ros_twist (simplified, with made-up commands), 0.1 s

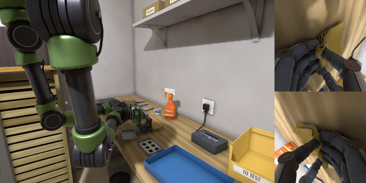R 576 -44 824, 65 -21 -73, -58 48 -65, 0, tips 0 -8 146, 12 7 146, -12 6 148. L 606 -1 824, 44 -51 -74, 62 -43 66, 0, tips 0 5 146, 12 -9 146, -12 -7 148. Camera -73 -571 1237, 70 67 -22, 69 -73 -2

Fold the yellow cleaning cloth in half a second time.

right_twist: {linear: {x: -0.008, y: 0.005, z: 0.011}, angular: {x: 0.00, y: 0.00, z: 0.00}}
right_gripper: {position: 0.000}
right_thumb: {thumb_x: 0.000, thumb_y: -0.110, thumb_z: 0.015}
right_index: {index_x: 0.000, index_y: 0.097, index_z: 0.011}
right_middle: {middle_x: 0.000, middle_y: 0.116, middle_z: 0.016}
left_twist: {linear: {x: -0.006, y: 0.009, z: 0.011}, angular: {x: 0.00, y: 0.00, z: 0.00}}
left_gripper: {position: 0.000}
left_thumb: {thumb_x: 0.000, thumb_y: 0.150, thumb_z: 0.045}
left_index: {index_x: 0.000, index_y: -0.110, index_z: 0.030}
left_middle: {middle_x: 0.000, middle_y: -0.130, middle_z: 0.035}
